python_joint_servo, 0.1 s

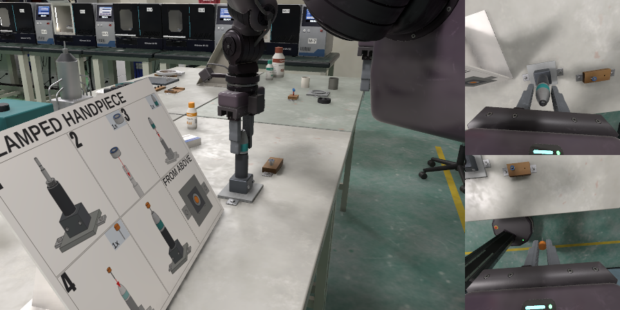R joints 134 56 -124 127 -79 21 122, 384 -237 217, -1 0 -100, 56 -83 0, 14. L joints 122 17 -134 109 -49 19 -164, 445 90 113, 0 0 -100, 33 -94 0, 36. Torso joints 781. Base. Camera -209 601 395, 75 -56 -34, -60 -80 1
right.servo_j([2.345, 0.980, -2.167, 2.220, -1.387, 0.368, 2.128])
right.gripper.move(0.014)
left.servo_j([2.128, 0.302, -2.342, 1.901, -0.861, 0.324, -2.866])
left.gripper.move(0.036)
torso.move(0.781)
base.move(0.000, 0.000, 0.000)

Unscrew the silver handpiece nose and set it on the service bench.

right.gripper.move(0.000)
left.servo_j([2.128, 0.302, -2.343, 1.903, -0.861, 0.322, -2.867])
left.gripper.move(0.000)
